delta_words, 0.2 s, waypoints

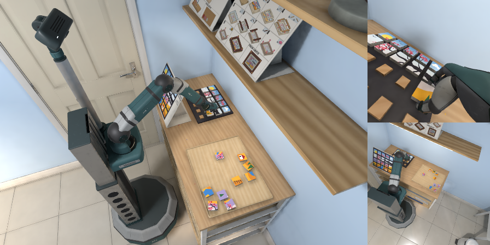R 125 1181 1103, -12 97 20, 95 5 31, 31, tips 16 14 124, 15 75 125, 7 44 66. Base. Camera 1227, -4 76 65, 100 6 0

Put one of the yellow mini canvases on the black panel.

R right 3 down 4 away 3 tipnear 1 ccw 1 close 15t500505500i500495499m500500501 B500500500
